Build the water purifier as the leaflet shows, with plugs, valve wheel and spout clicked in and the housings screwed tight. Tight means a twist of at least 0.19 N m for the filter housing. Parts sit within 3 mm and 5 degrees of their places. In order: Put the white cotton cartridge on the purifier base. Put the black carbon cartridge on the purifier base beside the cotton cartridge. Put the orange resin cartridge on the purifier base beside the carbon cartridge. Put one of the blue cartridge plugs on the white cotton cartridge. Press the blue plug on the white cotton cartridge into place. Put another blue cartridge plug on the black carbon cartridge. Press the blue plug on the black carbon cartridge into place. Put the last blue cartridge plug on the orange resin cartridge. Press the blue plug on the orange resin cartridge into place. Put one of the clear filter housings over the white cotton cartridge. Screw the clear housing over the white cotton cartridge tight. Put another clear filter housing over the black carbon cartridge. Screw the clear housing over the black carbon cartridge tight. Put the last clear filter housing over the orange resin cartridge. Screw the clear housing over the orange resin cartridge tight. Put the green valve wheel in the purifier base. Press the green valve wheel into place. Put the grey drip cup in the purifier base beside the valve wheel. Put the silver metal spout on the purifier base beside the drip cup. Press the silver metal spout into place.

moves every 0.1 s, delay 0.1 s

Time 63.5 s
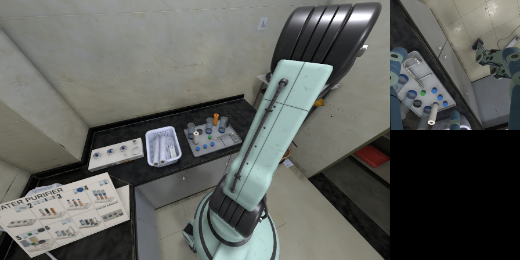C548 R595635360500600501438501421142t500418647i571541647m429541647e548517312 E448548

B532526421
B532525422
B531524425
B529523429
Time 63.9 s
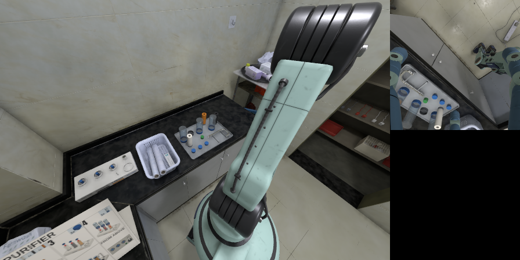C548 R595635360500600501438501421142t500418647i571541647m429541647e549517313 E448548

B526521435
B523519442
B520517449
B517515457
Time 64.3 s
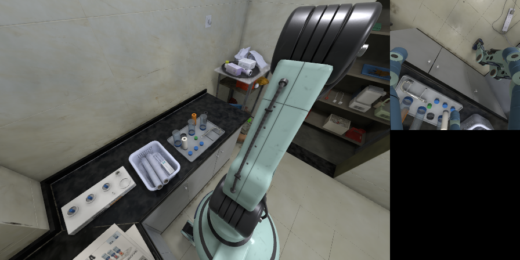C548 R595635360500600501438501421142t500418647i571541647m429541647e549517312 E448548

B513512467
B509508477
B505504487
hold
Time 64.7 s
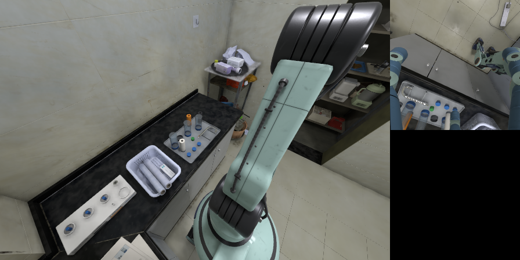C548 R595635360500600501438501421142t500418647i571541647m429541647e549517312 E448548

hold
hold
R500500500
hold
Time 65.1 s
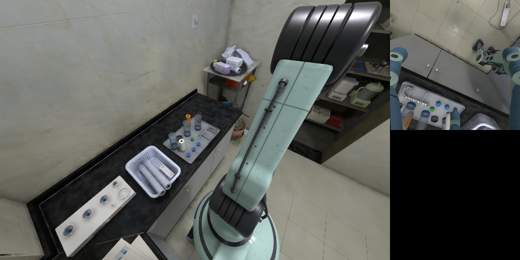C548 R595635360500600501438501421142t500418647i571541647m429541647e548517311 E448548

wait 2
E505500
E527500
E559500
E591500
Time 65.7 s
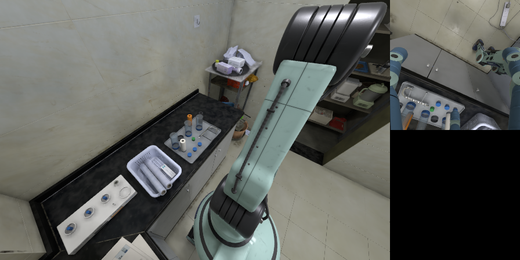C548 R599635357500600501436501423142t500418647i571541647m429541647e550517310 E449548

E609500
E608500
E587500
E554500
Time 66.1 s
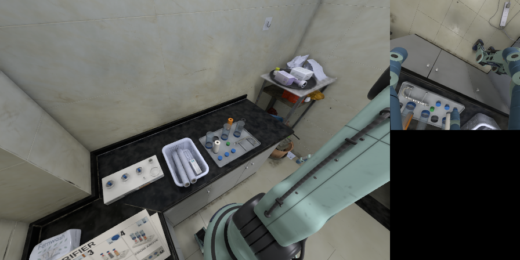C548 R642635305500600501410501456142t500418647i571541647m429541647e578517282 E473548

hold
hold
hold
hold
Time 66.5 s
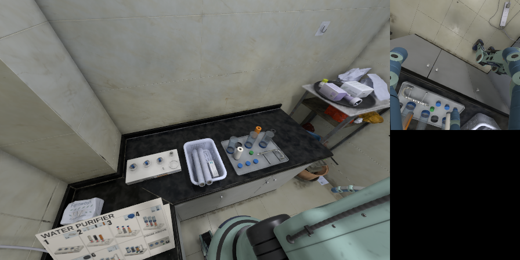C548 R653635278501600500404501473142t500418647i571541647m429541647e586517267 E484548

hold
hold
R496501505500492500500t500507500i494497500m506497500
R491503510500483500500t500512500i490494500m510494500
R486505516500474500500t500511500i490494500m510494500
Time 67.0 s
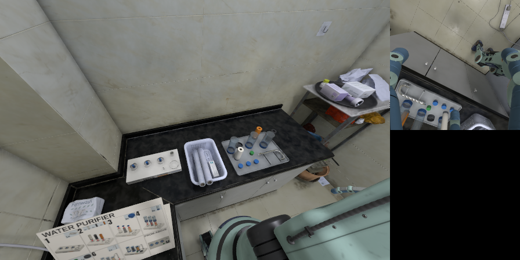C548 R652635279500600500406501466140t500422647i567539647m433539647e586517267 E484548

R482507521500466500500t500509499i491495499m509495499
R480508524501460500500t500506500i491495500m509495500
R479509526501458500500t500505500i490495500m510495500
R478509526501458500500t500506500i490494500m510494500
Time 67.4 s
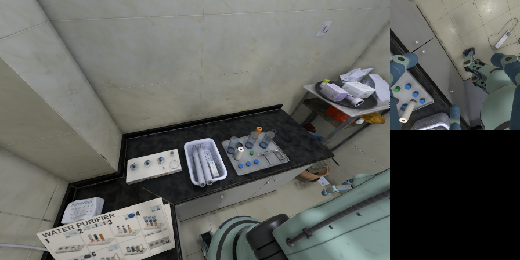C548 R644638288500600501437501423113t500434647i555532647m445532647e583517270 E484548

R478508526501458500500t500507500i490494500m510494500
R478507525501458499500t500508500i490494500m510494500
R478508525500457499500t500508500i490494500m510494500
R479508525500458500500t500508500i490494500m510494500
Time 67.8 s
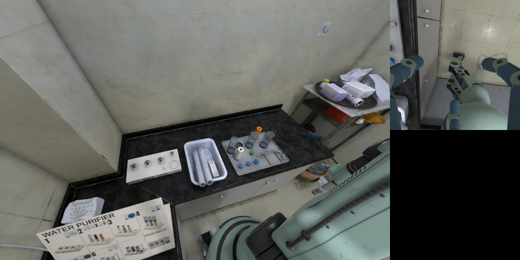C548 R634642300501600501496501400090t500442647i544525647m456525647e579517275 E484548

R479509525501458500500t500508500i490494500m510494500
R479509525501458500500t500508500i490495500m509495500
R479508526501458500500t500511500i495497500m505497500
R478508526500458500500t500512500i496498500m504498500
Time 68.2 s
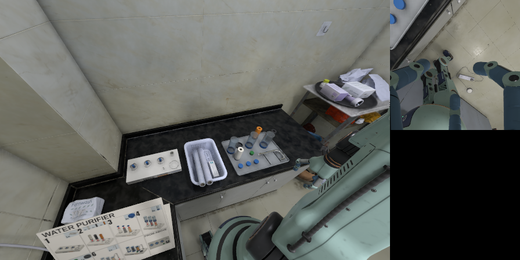C548 R625646311501600501557501418066t500452647i532519647m467519647e577517280 E484548

R478508525500459500500t500512500
R479508525501458500500t500509498i487492496m514492496
R479508525501458500500t500504500i499499500m501499500
R479508525501458499500
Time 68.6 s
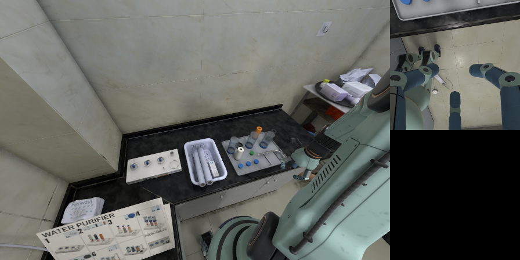C548 R616650322501600502595500468046t500466646i525515646m475515646e574519285 E484548

R479508526501458499500
R478509526500458500500
R478509525500458500500
R478508525501457499500i501501500
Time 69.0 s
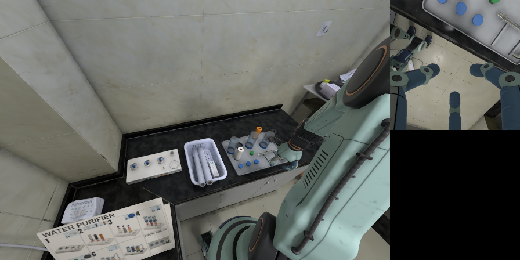C548 R607653332501600502597499524051t500466647i529516647m471516647e572521292 E484548

R479508525501458499500
R479508525500458500500
R479508525500458500500
R478509526501458499500
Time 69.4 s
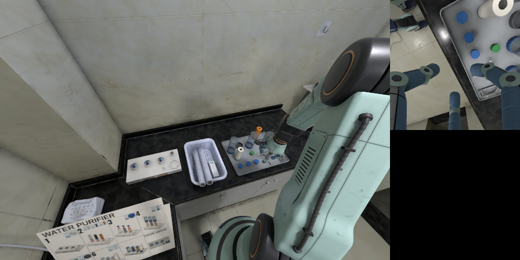C548 R597657345501600502556498582052t500466647i530517647m471517647e569524298 E484548

R479508526501458499500
R478508525500458499500
R479508525500459499500
R479509526501458499500
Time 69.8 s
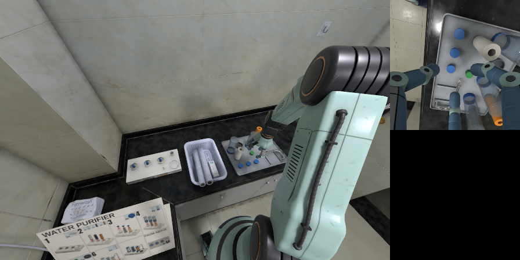C548 R587661356501600503496497600052t500466647i530517647m471517647e565528305 E484548

R479509525501458499500
R479510524500460499500
R482513521500465499500
R488515514500476500500
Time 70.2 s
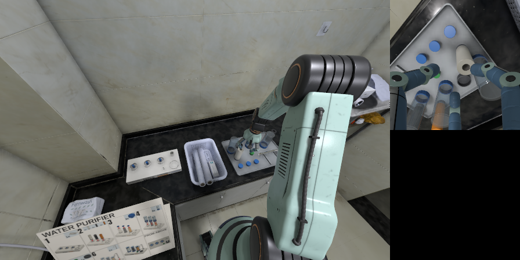C548 R578665367501600503439498579052t500466647i530517647m471517647e562534313 E484548

R494515507501487500500
R498510502501495500500
hold
R500500500
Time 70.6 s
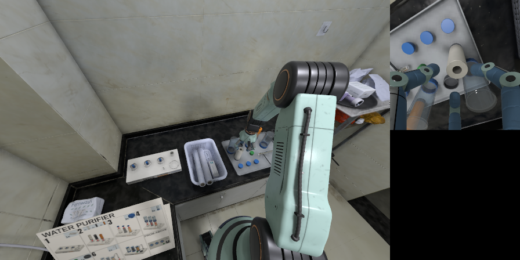C548 R576670370501600504426498567052t500466647i530517647m471517647e561538317 E484548

hold
R500501500
R498506499
R497512498
R497516498
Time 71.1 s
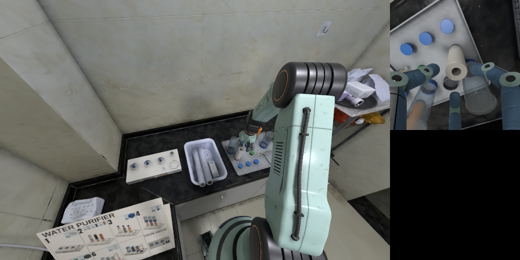C548 R575672370501600504426498567052t500466647i530517647m471517647e561539318 E484548

R499516499
R500516500
R500513501
R500508500
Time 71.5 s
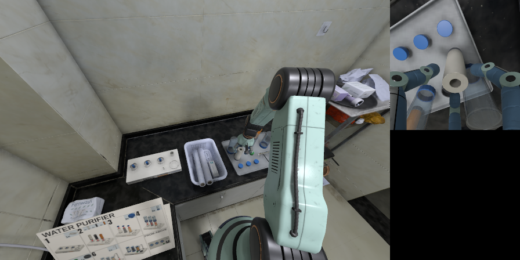C548 R575679370501600504426498567052t500466647i530517647m471517647e561543321 E484548

hold
hold
Rt500506500i494497500m506497500
Rt500503499i498499499m502499499
Rt500507498i491495497m509495497
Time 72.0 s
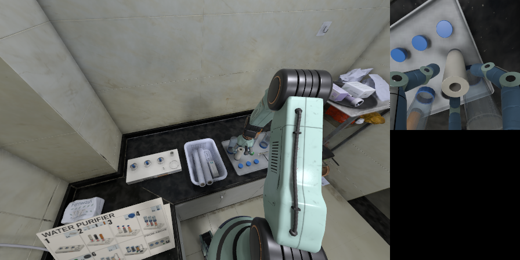C548 R575680370501600504426498567050t500467647i529517647m472516647e561544322 E484548

Rt500505500i496497500m505497500
Rt500503501i497498501m503498501
Rt500503501i499499501m502499501
Rt500504500i496498500m503498500
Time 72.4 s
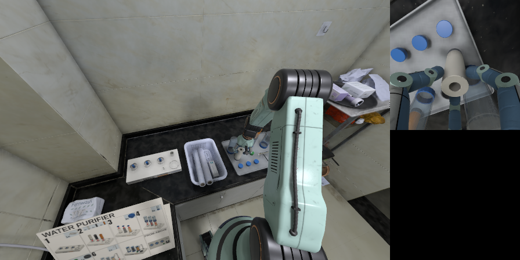C548 R575680370501600504426498567037t500473646i523513646m478513646e561544322 E484548

Rt500503499i496498499m504498499
Rt500508496i489493495m511494495
Rt500514494i483490491m518490491
Rt500514494i482489491m519489490
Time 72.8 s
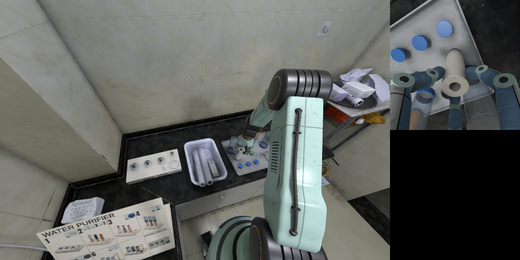C548 R575680370501600504426498567033t500475646i522513646m479512646e561544322 E484548

Rm518490491
hold
hold
R500489500
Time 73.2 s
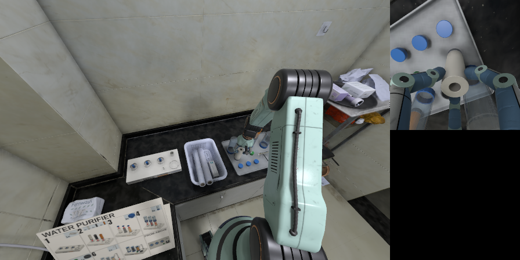C548 R575680370501600504426498567031t500476646i521512646m480511646e561544322 E484548

R500476500
R499460500
R497448500
R488443498500498500500
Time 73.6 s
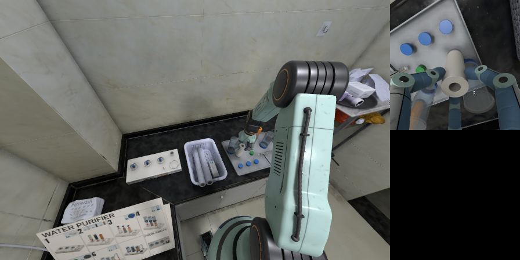C548 R575670370501600504426498567031t500476646i521512646m480511646e560538317 E484548

R475447497499495500500
R459461496499492500500
R446476495499489500500
R439485494499488500500
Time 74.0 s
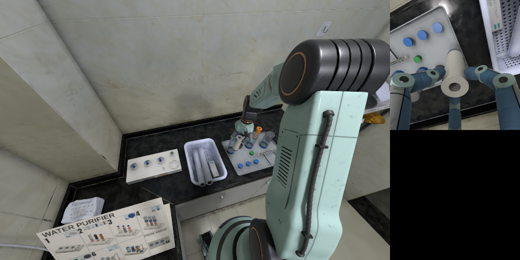C548 R564648369501600504421498562031t500476646i521512646m480511646e553526304 E484548

R439490494500488500500
R438492493500488501500
R438493493499488501500
R438496494499488501500
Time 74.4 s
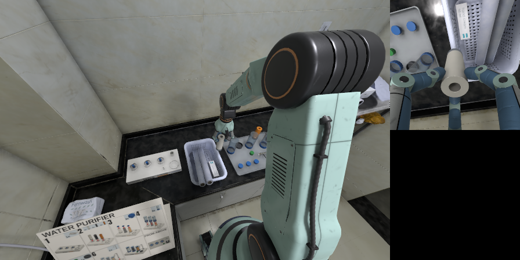C548 R533643365501600504410499544031t500476646i521512646m480511646e542522299 E484548

R437499494500488501500
R436501493500487501500
R437503493500487501500
R437505494499488501500
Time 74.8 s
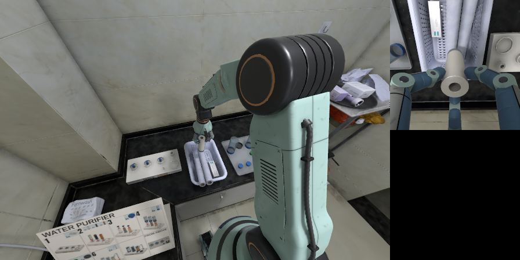C548 R509642363500600504404499529031t500476646i521512646m480511646e532523298 E484548

R437507494499488501500
R438510494500488501500
R437511493500488501500
R437512493500488501500
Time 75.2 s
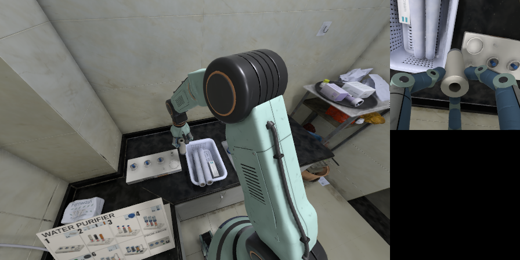C548 R478645360499600503400499509031t500476646i521512646m480511646e519529301 E484548

R438512494500488501500
R438512494500488501500
R438512494500488501500
R438512493500488501500
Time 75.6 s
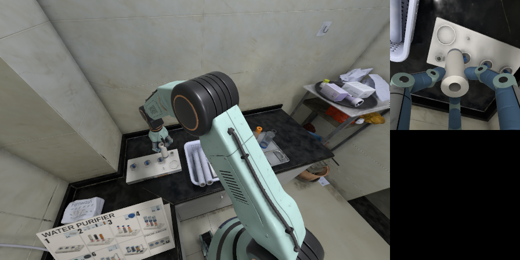C548 R450651357499600502401499490031t500476646i521512646m480511646e504539303 E484548

R439512494501488501500
R438512494501488501500
R439511494500488501500
R441511494500489501500
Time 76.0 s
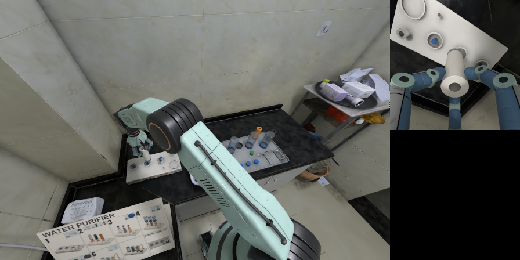C548 R427655355498600502403499474031t500476646i521512646m480511646e488555304 E484548

R446511495500490501500
R458508496501492501500
R473505498501495501500
R487501499500497501500
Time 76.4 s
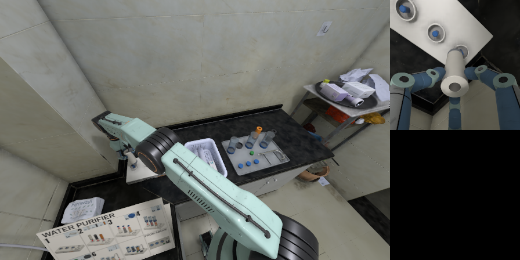C548 R403659352498600502409499459031t500476646i521512646m480511646e475579303 E484548

R496500500500499501500
hold
R500500501
hold
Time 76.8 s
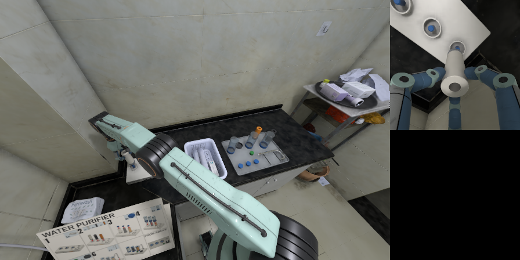C548 R400660352497600502409499458031t500476646i521512646m480511646e473585302 E484548

hold
R501505496
R502510492
R501513493
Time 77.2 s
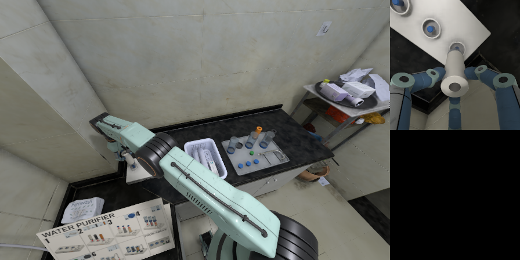C548 R401662351497600502409498458031t500476646i521512646m480511646e473584302 E484548

R500513497
R500514499
R500513500
R500513500
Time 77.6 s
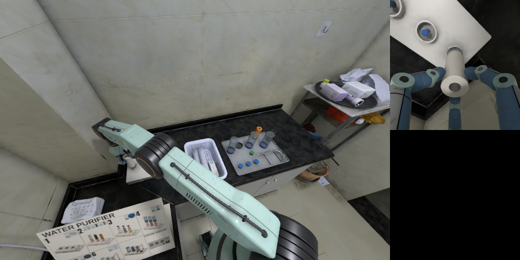C548 R401667350497600502409498458031t500476646i521512646m480511646e473584301 E484548

R500511500
R500506500
R500502500
hold
hold
